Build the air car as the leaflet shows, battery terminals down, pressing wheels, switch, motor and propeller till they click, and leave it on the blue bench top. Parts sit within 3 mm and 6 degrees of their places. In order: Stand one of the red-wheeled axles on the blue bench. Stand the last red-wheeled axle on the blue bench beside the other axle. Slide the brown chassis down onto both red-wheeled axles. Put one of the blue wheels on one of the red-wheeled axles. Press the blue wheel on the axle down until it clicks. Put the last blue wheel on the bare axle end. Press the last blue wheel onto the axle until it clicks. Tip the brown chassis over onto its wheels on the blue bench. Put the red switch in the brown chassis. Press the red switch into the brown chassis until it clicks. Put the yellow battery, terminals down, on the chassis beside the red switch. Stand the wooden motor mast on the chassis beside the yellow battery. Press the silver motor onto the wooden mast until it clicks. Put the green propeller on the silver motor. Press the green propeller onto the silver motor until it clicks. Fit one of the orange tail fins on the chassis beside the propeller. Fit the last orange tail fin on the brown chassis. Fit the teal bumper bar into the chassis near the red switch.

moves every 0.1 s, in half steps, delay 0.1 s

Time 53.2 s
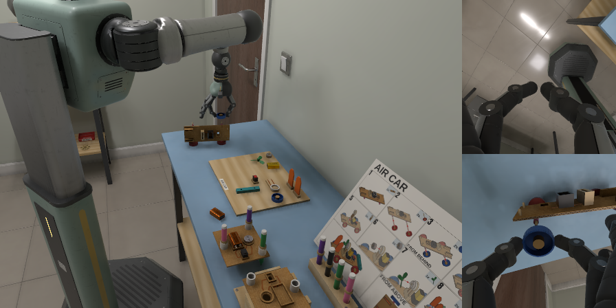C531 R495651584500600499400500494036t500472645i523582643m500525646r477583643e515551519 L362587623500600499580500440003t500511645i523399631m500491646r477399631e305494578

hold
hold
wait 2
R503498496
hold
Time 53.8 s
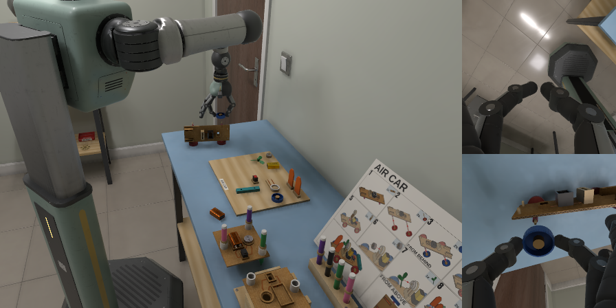C531 R495651584500600500400500494036t500472645i523582643m500525646r477583643e514551519 L362587623500600499580500440003t500511645i523399631m500491646r477399631e305494578

hold
hold
R501502490
R504506482501498502500
R505512476
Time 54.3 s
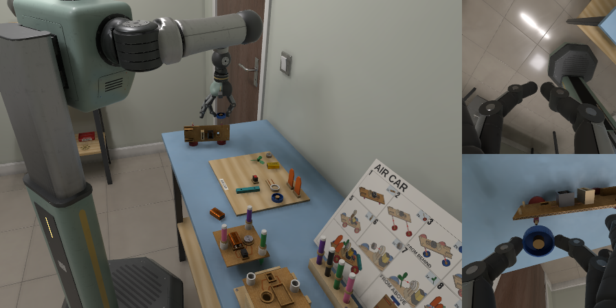C531 R496651584500600500400500494036t500472645i523582643m500525646r477583643e515551519 L362587623500600499580500440003t500511645i523399631m500491646r477399631e305494578

R504514479501500502500
R503512485
R501510493
R501510497
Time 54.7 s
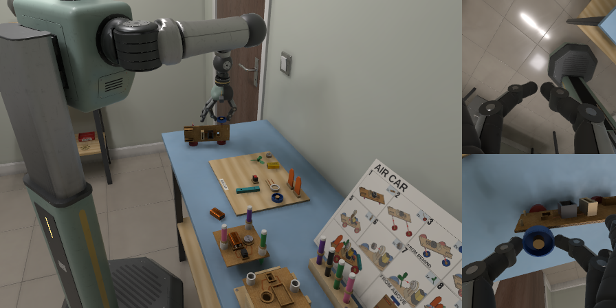C531 R496654580498600500400499493036t500472645i523582643m500525646r477583643e517552516 L362587623500600499580500440003t500511645i523399631m500491646r477399631e305494578

R501508497
hold
hold
hold
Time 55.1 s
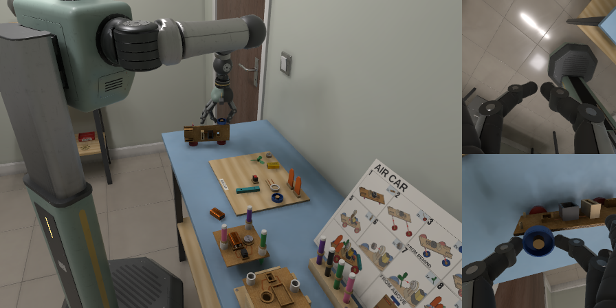C531 R497656580499600500400499493036t500472645i523582643m500525646r477583643e517553516 L362587623500600499580500440003t500511645i523399631m500491646r477399631e305494578

R499500498t500503499m500496499
R499502498t500501500m500499500
Rt500499500m500501500
R501500497t500499500
Rt500498500m500501500
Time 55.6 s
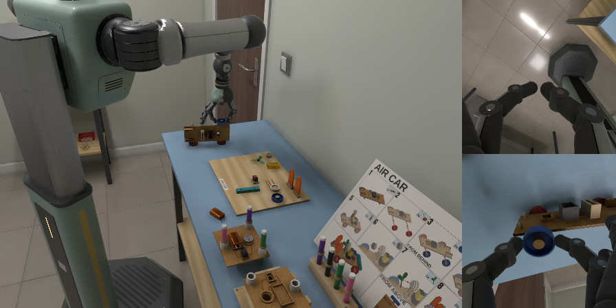C531 R496656580499600500400499493038t500471645i523582643m500527647r477583643e517554516 L362587623500600499580500440003t500511645i523399631m500491646r477399631e305494578

R501498497m500501500
R501494497501500502500t500496500m500503500
R501488497501500506500t500497500
R500482496500500509500t500498500i500509495r500509495
R502478495499500510500i500515491r500513492
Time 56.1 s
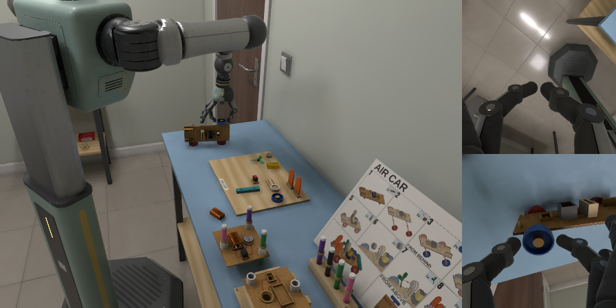C531 R496655580496600500400496493044t500468645i523582643m500529647r477583643e518553515 L362587623500600499580500440003t500511645i523399631m500491646r477399631e305494578

R500480496499500510500i500515490m500501500r500514490
R501486497499500507500i500511492r500511492
Ri500507495r500508494
hold
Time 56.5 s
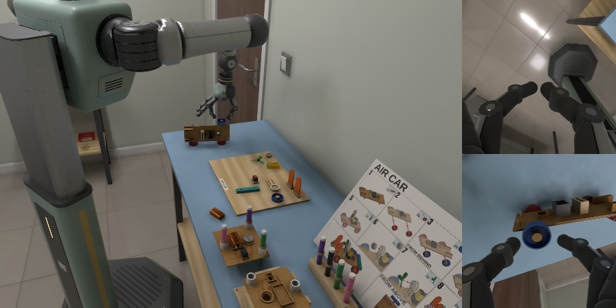C531 R496651580490599500401490493045t500468645i523599632m500530647r477599632e519552513 L362587623500600499580500440003t500511645i523399631m500491646r477399631e305494578

Ri500502498r500502498
hold
Rt500502500m500498500
Rt500505500m500495500
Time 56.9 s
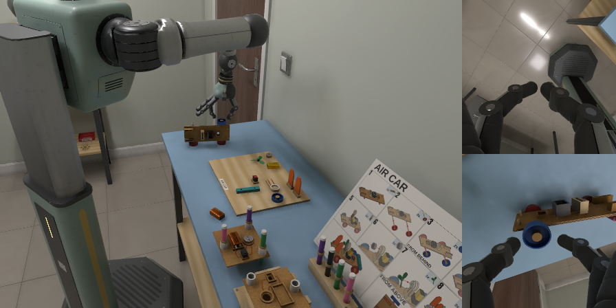C531 R496651580490599500401490493045t500468645i523600632m500530647r477601631e519552513 L362587623500600499580500440003t500511645i523399631m500491646r477399631e305494578

Rt500506500m500495500
Rt500506500m500495500
Rt500506500m500495500
Rt500506500m500495500
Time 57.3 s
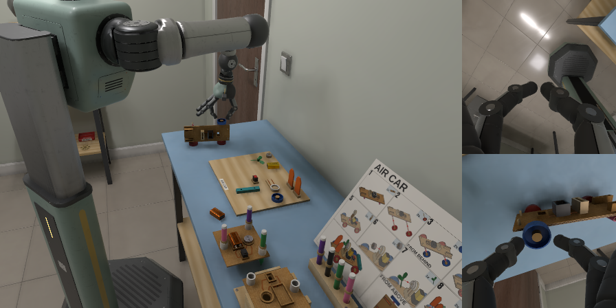C531 R496651580490599500401490493034t500474645i523599632m500525647r477600632e519552513 L362587623500600499580500440003t500511645i523399631m500491646r477399631e305494578

Rt500506500m500495500
Rt500506500m500495500
Rt500506500m500495500
Rt500506500m500495500
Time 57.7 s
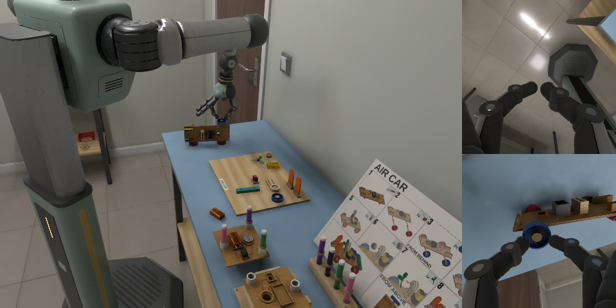C531 R496651580490599500401490493021t500480645i523599632m500519647r477600632e519552513 L362587623500600499580500440003t500511645i523399631m500491646r477399631e305494578

Rt500506500m500495500
Rt500506500m500495500
Rt500506500m500495500
Rt500506500m500494500
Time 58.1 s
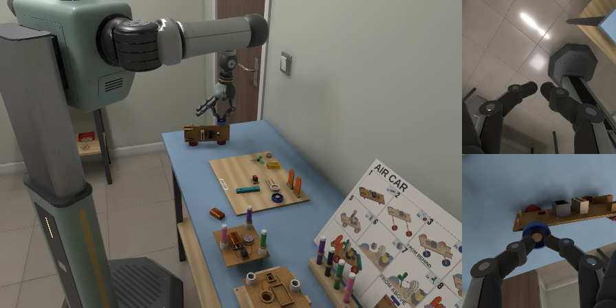C531 R496651580490599500401490493009t500487645i523599632m500513647r477600632e519552513 L362587623500600499580500440003t500511645i523399631m500491646r477399631e305494578

Rt500506500m500494500
Rt500505500m500494500
Rt500504498m500494497
R501502497t500517491i500501499m500475486r500500499
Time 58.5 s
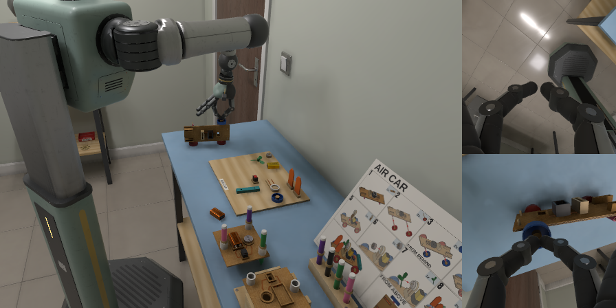C531 R496651580490599500401490493000t500492645i523599632m500508647r477600632e519552513 L362587623500600499580500440003t500511645i523399631m500491646r477399631e305494578

R501508497t500522487i500496503m500468479r500495504
R500514496t500515493i500490507m500477488r500490507
R500516496t500508496i500490507m500487494r500490507
R501518497t500501500i500493504m500497499r500493505
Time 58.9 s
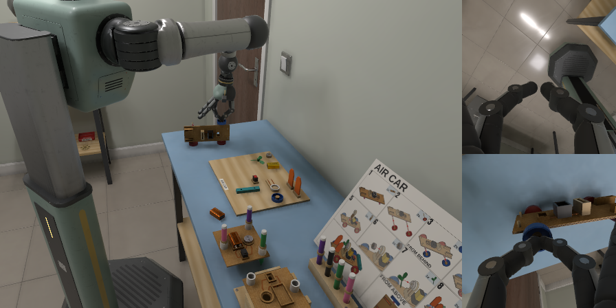C531 R496653580490599500401490493000t500495644i523590639m500506646r477590639e519553514 L362587623500600499580500440003t500511645i523399631m500491646r477399631e305494578

R500524496t500500499i500503498r500502498
R498528497t500506497i500509494m500486493r500508495
R498532497t500520488i500511493m500465477r500509494
Rt500531477i500507495m500452457r500507495
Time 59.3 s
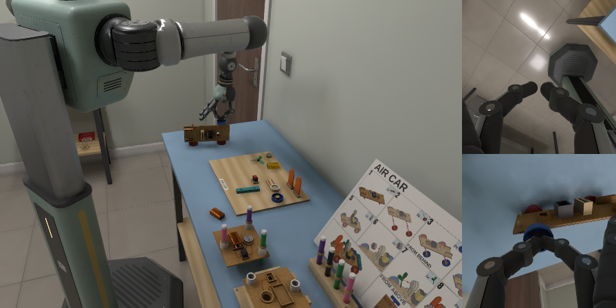C531 R496654580490600501401490493000t500495642i523588641m500508646r477588641e519554514 L362587622500600500580500440003t500511645i523399631m500491646r477399631e305494578

Rt500533475i500502499m500450453r500502499
R499520494t500532476i500498501m500451455r500498501
R499512494i500496503r500496503
R499504494t500495504i500511491m500500502r500511491
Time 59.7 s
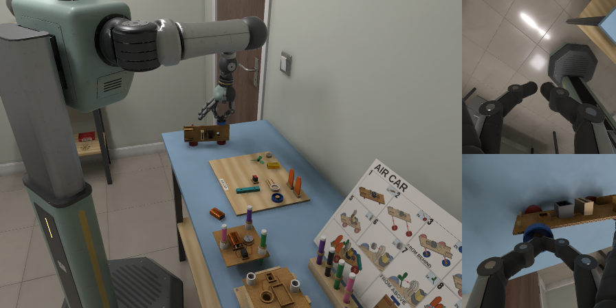C531 R496654580490599500401490493000t500497641i523591639m500507644r477590639e518554514 L362587623500600499580500440003t500511645i523399631m500491646r477399631e305494578

R499498494t500497504m500498502
R500498496
Rt500502499m500489495
R500502496t500518490i500501499m500466479r500501499
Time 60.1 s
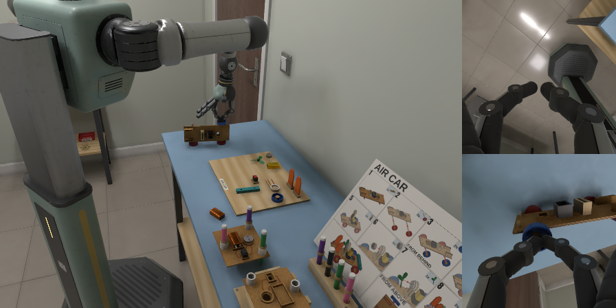C531 R496653580490599500401490493000t500495644i523599632m500509648r477599633e519554514 L362587623500600499580500440003t500511645i523399631m500491646r477399631e305494578

Rt500530478i500497502m500452458r500498502
Rt500533474i500494504m500449451r500495504
Rt500530478i500495504m500452457r500494504
Ri500497502r500495504
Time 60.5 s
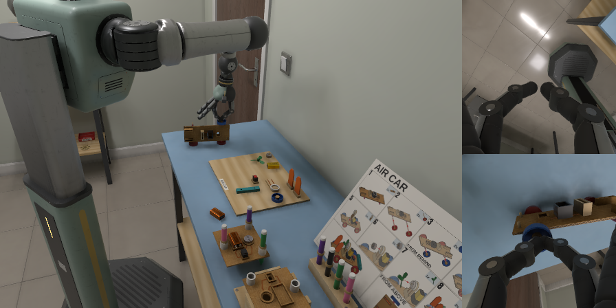C531 R496654580490599500401490493000t500498642i523592638m500507646r477595635e519554514 L362587623500600499580500440003t500511645i523399631m500491646r477399631e305494578

Rt500529478m500451455r500495504
R502498495t500530477i500499500m500451454r500494504
R503498494i500497502m500450453r500497502
R503498494t500531476i500495503m500450452
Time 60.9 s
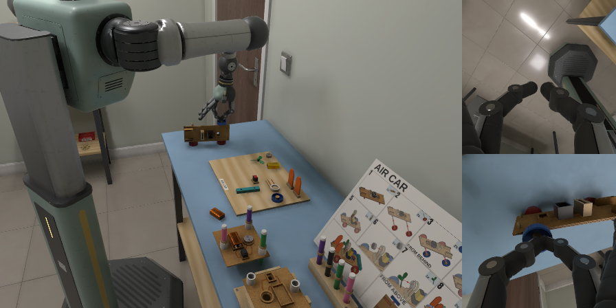C531 R496654579490599500401490493000t500498642i523590639m500507646r477588640e519554513 L362587623500600499580500440003t500511645i523399631m500491646r477399631e305494578

Ri500494503r500498501
Ri500497502r500498501
Ri500497502r500498501
Ri500497502r500497501
Ri500499500r500497501
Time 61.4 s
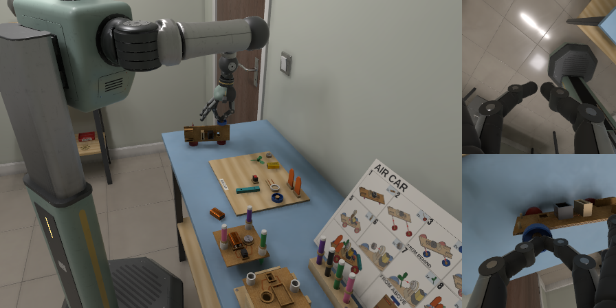C531 R497654579490599500401490493000t500498642i523584643m500507646r477586642e519554513 L362587623500600499580500440003t500511645i523399631m500491646r477399631e305494578

Rr500497502
R499498498i500500499r500495502
Ri500497501r500496502
Rt500529477i500495502m500451454
Rt500524482i500493503m500456463r500493503
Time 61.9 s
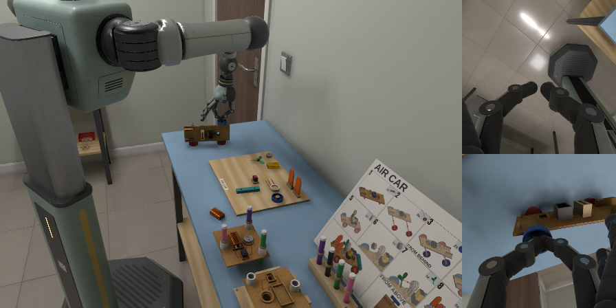C531 R497654579490599500401490493000t500498642i523582643m500507646r477580644e519554513 L362587623500600499580500440003t500511645i523399631m500491646r477399631e305494578

Rt500519486i500493503m500462471
Rt500515489i500496502m500467476r500496502
Rt500499496i500509496m500486489r500509496
R501496497t500476502i500514493m500515500r500517491
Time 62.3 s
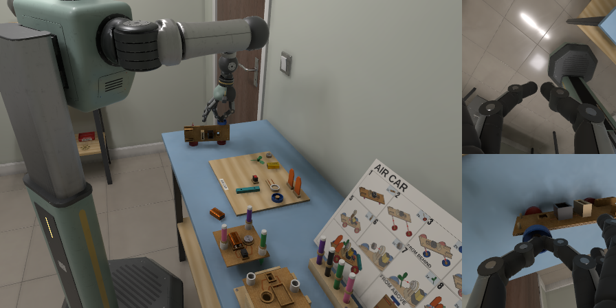C531 R497654579490599500401490493000t500497642i523575646m500507646r477574647e519554513 L362587623500600499580500440003t500511645i523399631m500491646r477399631e305494578

R501492497t500466502i500521488m500531502r500523486
R500486496i500517489r500516489
R500480496t500482501i500513491m500519502r500511491
R506480483r500507494
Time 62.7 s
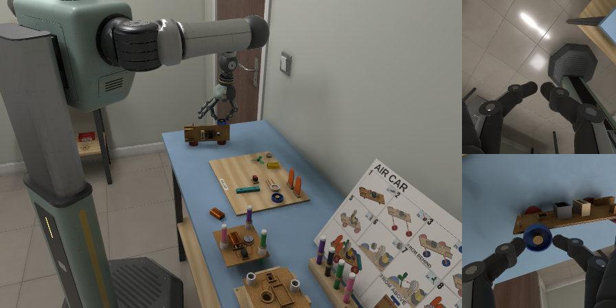C531 R497652579490599500401490493042t500470644i523596635m500529647r477596635e519553513 L362587623500600499580500440003t500511645i523399631m500491646r477399631e305494578

R522492453t500498501i500504496m500501500
R539506426502500499500i500503497
R549516407501500497500m500499499
R554520392t500501500m500499499
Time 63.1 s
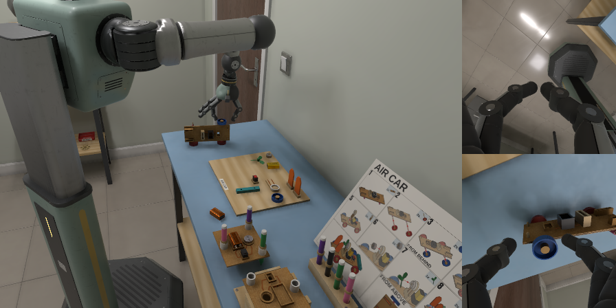C531 R501651571490600500401490493055t500463644i523601630m500535648r477603629e524552504 L362587623500600499580500440003t500511645i523399631m500491646r477399631e305494578

R555522389501500497500e534502401
R554524390t500501500m500499500e527500400
R553522393501500497500
R554520395498502497500t500502501m500499500
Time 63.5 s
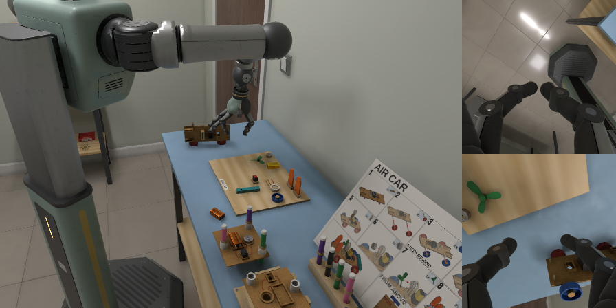C531 R513656547492600501401492493053t500464644i523603629m500534647r477603629e532553482 L362587623500600499580500440003t500511645i523399631m500491646r477399631e305494578

R554522392498502497500
R554522392501500497500
R554522390501500497500
R554522392500500496500
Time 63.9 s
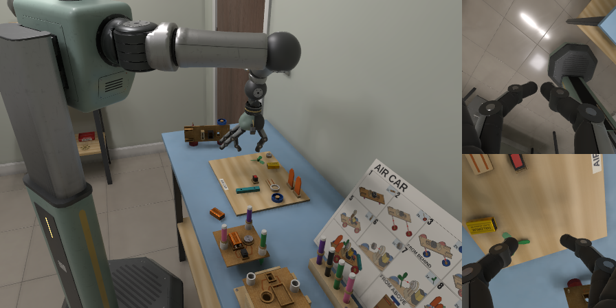C531 R524661524494600501400494494051t500465645i523603629m500534647r477603629e534555459 L362587623500600499580500440003t500511645i523399631m500491646r477399631e305494578

R555524389
R554522395
R554522392498500497500
R549520399500500496500
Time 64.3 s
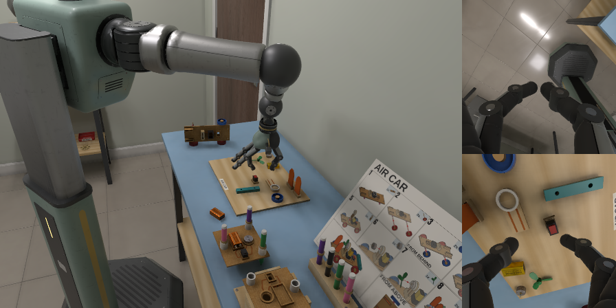C531 R536666501496600501400496494051t500465645i523603629m500534647r477603629e529557438 L363587622500600499580500440003t500511645i523399631m500491646r477399631e305494578

R545518411
R536514425501500497500
R522508453
R512504473499500498500
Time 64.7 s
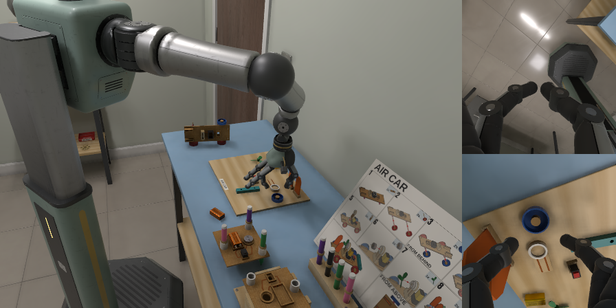C531 R546670482498600502400498494051t500465645i523603629m500534647r477603629e524557424 L363587622500600500580500440003t500511645i523399631m500491646r477399631e305494578

R504500491
hold
hold
hold
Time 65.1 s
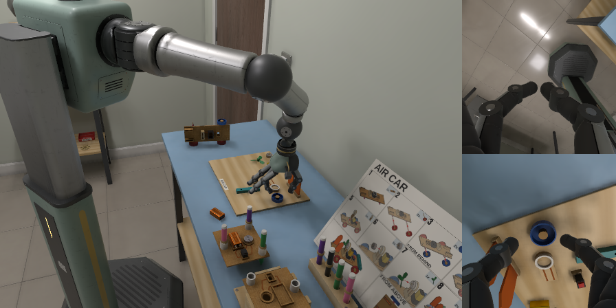C531 R548671478498600501400499494051t500465645i523603629m500534647r477603629e523557422 L363587623500600500580500440003t500511645i523399631m500491646r477399631e305494578

hold
hold
R497498502
hold
hold
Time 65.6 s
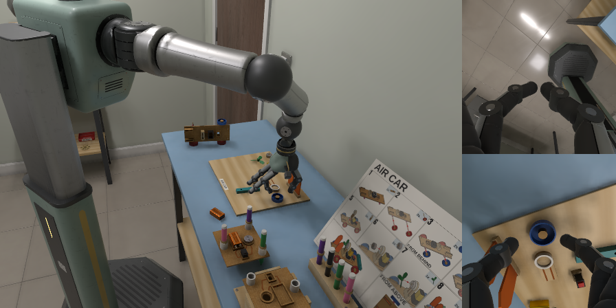C531 R547671478499600501400499494051t500465645i523603629m500534647r477603629e523557422 L363587622500600500580500440003t500511645i523399631m500491646r477399631e305494578

hold
R494504501
R490514503499500498500
R490524503
R492532502
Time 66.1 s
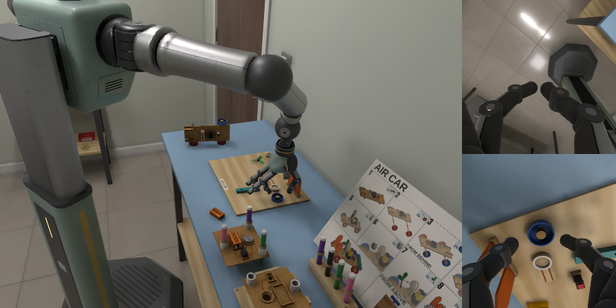C531 R547672479499600501400499493051t500465645i523603629m500534647r477603629e523558423 L363587622500600500580500440003t500511645i523399631m500491646r477399631e305494578

R496530500
R497520499
hold
R497500499
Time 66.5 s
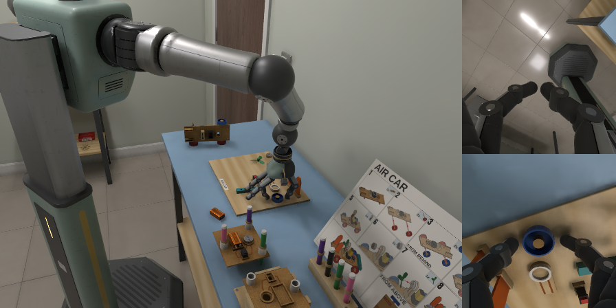C531 R546679479499600500400499494051t500465645i523603629m500534647r477603629e525559426 L363587623500600500580500440003t500511645i523399631m500491646r477399631e305494578

hold
hold
Rt500502500m500498500
R499500498t500506500m500495500
Rm500491500
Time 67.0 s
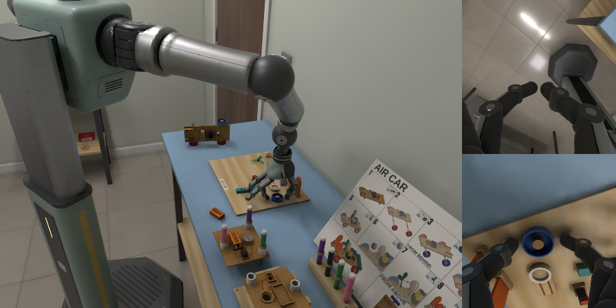C531 R546679479499600501400499494050t500466645i523603629m500533647r477603629e525559426 L363587622500600500580500440003t500511645i523399631m500491646r477399631e305494578

R499500498t500506500m500494500
R499500498t500506500m500495500
Rt500506500m500495500
Rt500503499m500497499
Rt500506498i500496504m500492498r500496504
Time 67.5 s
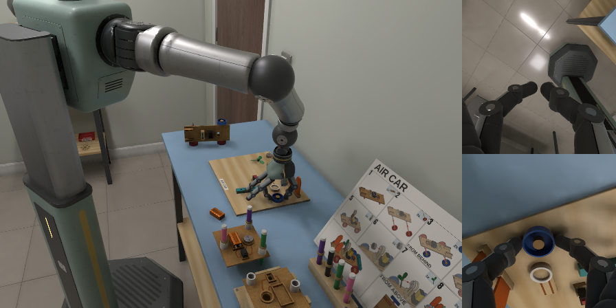C531 R546678479500600501400500494037t500471646i523603629m500526647r477603629e525559426 L363587622500600500580500440003t500511645i523399631m500491646r477399631e305494578

Ri500494505m500491498r500494505
Rt500507498i500494505m500491498r500494505
R497498499t500506499i500494505r500494505
R499486498i500494505r500494505
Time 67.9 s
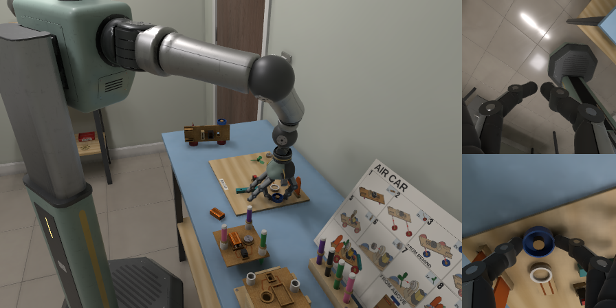C531 R546679479499600501400499494035t500472645i523597634m500525646r477597634e525559426 L363587622500600500580500440003t500511645i523399631m500491646r477399631e305494578

R497474502i500493505r500493505
R480464522i500496502r500497502
R461462545
R441466571i500497502r500498501
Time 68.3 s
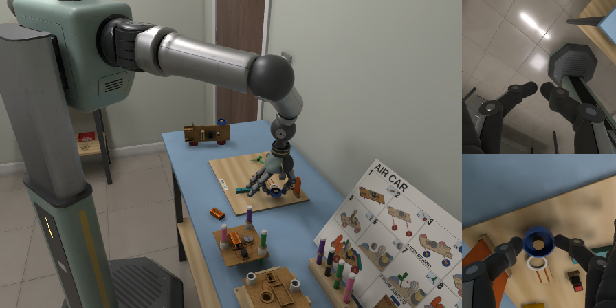C531 R543673482499600501400499494035t500472645i523590639m500525646r477591639e524558425 L363587622500600500580500440003t500511645i523399631m500491646r477399631e305494578

R424472590i500493504r500496502e528496562
R418478596e530498579
R418478596i500496502r500496502e529498589
R417478594i500497501r500495503e526498600
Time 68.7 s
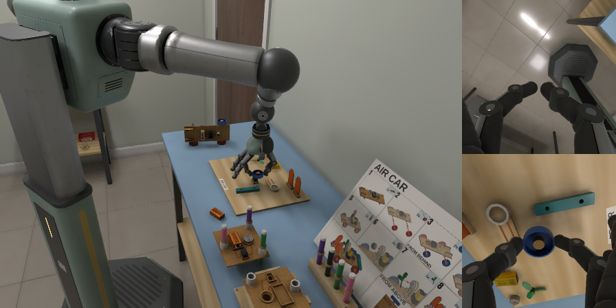C531 R528668502500600500400500494035t500472645i523584642m500525646r477587640e529558437 L363587623500600500580500440003t500511645i523399631m500491646r477399631e305493578

R418476596501500502500
R418476596
R420478595
R418478596
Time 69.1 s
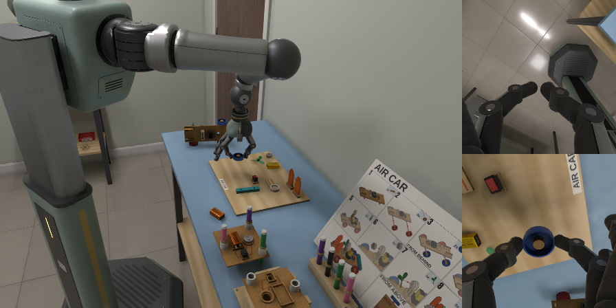C531 R511663523499600500400499493035t500472645i523582643m500525646r477583643e533558459 L363587622500600500580500440003t500511645i523399631m500491646r477399631e305494578

R419478593e489496620
R418478596503500501500e478494622
R418476596e468496620
R421476592e459498616
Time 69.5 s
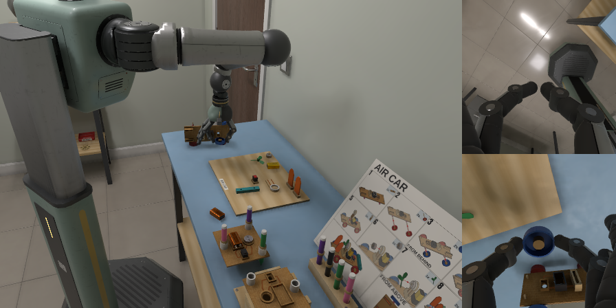C531 R494658544499600501400499494035t500472645i523582643m500525646r477583643e531557485 L362587623500600500580500440003t500511645i523399631m500491646r477399631e305494578

R417478594e448482620 Le505500504
R418478596e440470618
R424478590e436478604
R429478583
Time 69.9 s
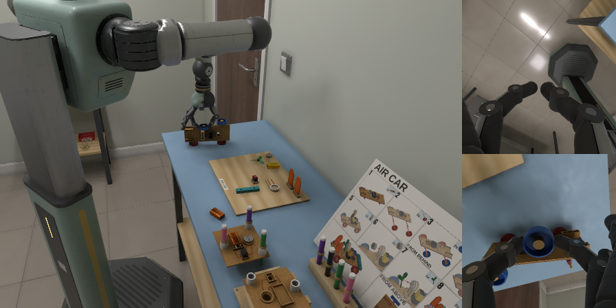C531 R476654565499600501400499494035t500472645i523582643m500525646r477583643e521554511 L362587623500600500580500440003t500511645i523399631m500491646r477399631e305494578

R439482568
R458488548e454488549
R475492530e464476534
R490494510e482478517
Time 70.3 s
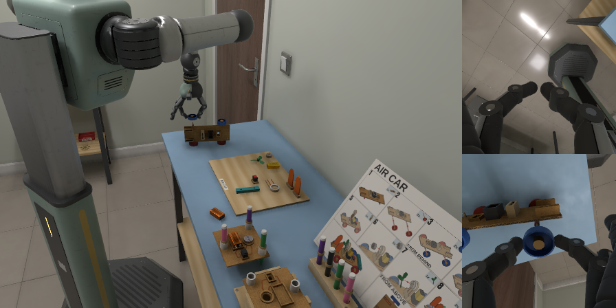C531 R465651580499600501400499494035t500472645i523582643m500525646r477583643e509551526 L362587623500600499580500440003t500511645i523399631m500491646r477399631e305493578

R497496499e493494504
Le505498504
hold
hold
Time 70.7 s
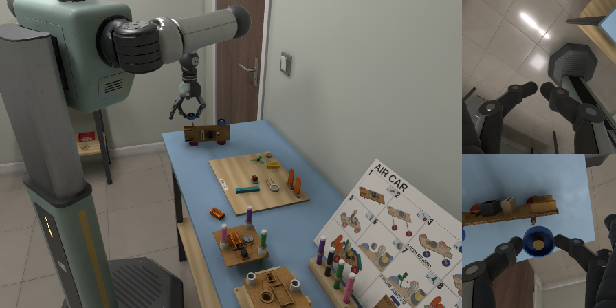C531 R464650580499600501400499494035t500472645i523582643m500525646r477583643e506549528 L362587623500600500580500440003t500511645i523399631m500491646r477399631e305494577

hold
hold
R503498496
hold
R502498495
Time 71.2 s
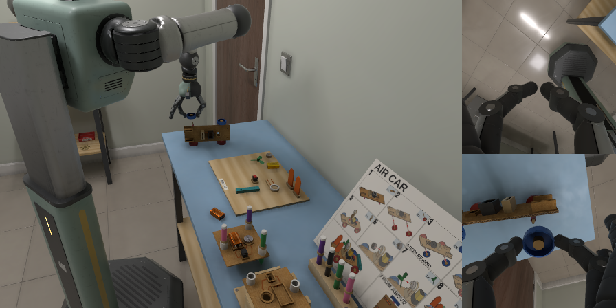C531 R464650580499600501400499494035t500472645i523582643m500525646r477583643e506548528 L362587623500600499580500440003t500511645i523399631m500491646r477399631e305494578

hold
R501498497
hold
R502500495
R505504488
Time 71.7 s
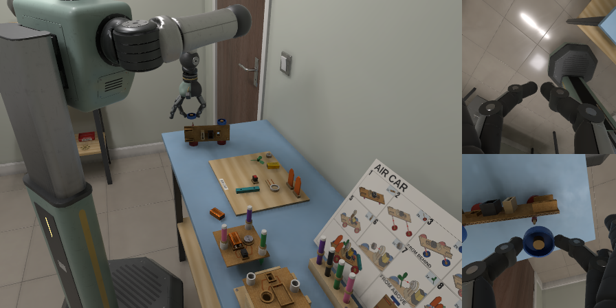C531 R464650580499600501400499494035t500472645i523582643m500525646r477583643e507548528 L362587623500600499580500440003t500511645i523399631m500491646r477399631e305494578

R507510480
R508514477
R505514481
R503512489
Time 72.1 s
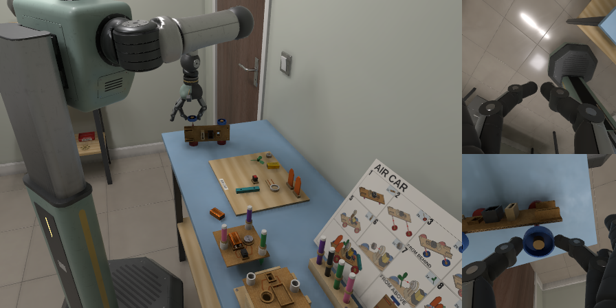C531 R466652577499600501400499494035t500472645i523582643m500525646r477583643e509549526 L362587623500600499580500440003t500511645i523399631m500491646r477399631e305494578

R502510495
R501510497
R501506497
R501502497
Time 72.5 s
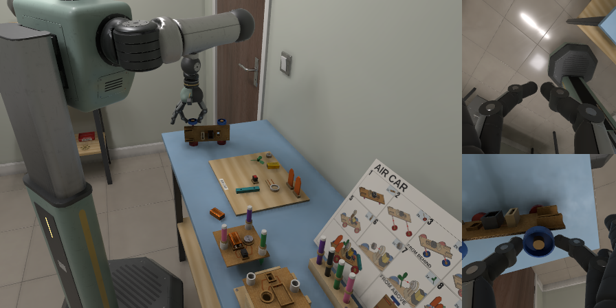C531 R466655576499600501400499494035t500472645i523582643m500525646r477583643e509551526 L362587623500600499580500440003t500511645i523399631m500491646r477399631e305494578

R501498497500500500500
hold
hold
R501500497t500503499m500495499
Rt500500501m500499500
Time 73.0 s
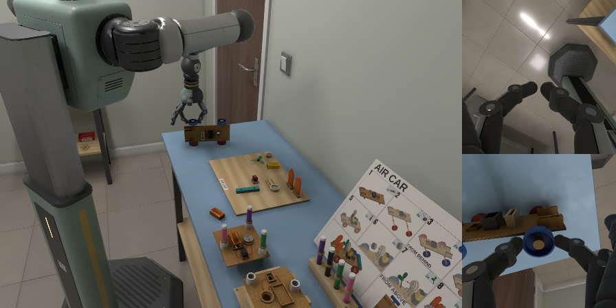C531 R466656576499600501400499494035t500472645i523582643m500525646r477583643e509551526 L362587623500600499580500440003t500511645i523399631m500491646r477399631e305494578

R501502497t500499500m500501500
Rt500499500
Rm500501500
R500496496t500498500m500501500
